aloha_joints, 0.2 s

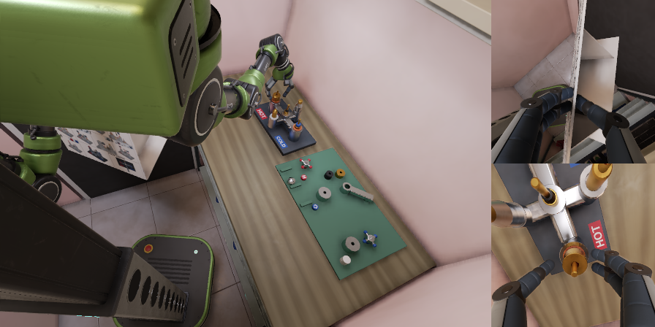R joints 18 46 48 -34 -75 -119, 701 -484 970, -3 2 -100, -23 97 2, 54, tips 0 -36 145, 12 35 147, -12 35 147. L joints -8 -4 142 -5 -103 160, 406 223 1072, -4 29 -96, 94 -32 -13, 0, tips 0 7 144, 12 -6 146, -12 -7 146. Torso joints 702. Base. Camera -175 -321 1671, 56 -4 -82, 5 -100 8
[-0.142, -0.076, 2.483, -0.094, -1.797, 2.791, 0.00, 0.000, 0.007, 0.144, 0.012, -0.006, 0.146, -0.012, -0.007, 0.146, 0.313, 0.801, 0.841, -0.596, -1.314, -2.070, 0.43, 0.000, -0.036, 0.145, 0.012, 0.035, 0.147, -0.012, 0.035, 0.147, 0.702, 0.000, 0.000, 0.000]

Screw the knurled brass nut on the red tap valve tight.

[-0.143, -0.075, 2.486, -0.095, -1.800, 2.791, 0.00, 0.000, -0.017, 0.130, 0.012, 0.017, 0.133, -0.012, 0.017, 0.132, 0.297, 0.762, 0.914, -0.595, -1.343, -2.069, 0.51, 0.000, -0.043, 0.145, 0.012, 0.042, 0.147, -0.012, 0.042, 0.147, 0.702, 0.000, 0.000, 0.000]
